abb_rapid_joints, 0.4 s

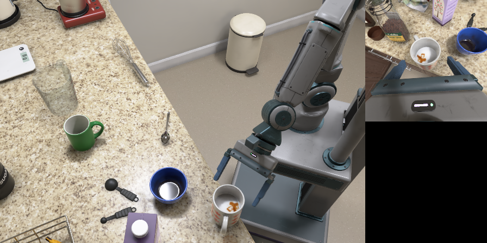R joints -26 1 46 134 57 -1 123, 214 453 96, 23 68 -70, 95 -32 -1, 110. Torso joints 454. Camera 212 889 921, 20 -58 -79, -94 -33 0
MoveAbsJ [-25.9,1.5,45.7,134.0,56.7,-1.1,123.2], vmax, fine, tool0;
g_MoveTo 110.0;
Set_torso [453.9];

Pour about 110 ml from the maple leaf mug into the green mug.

MoveAbsJ [-27.9,14.3,47.9,131.2,53.2,-12.2,122.6], vmax, fine, tool0;
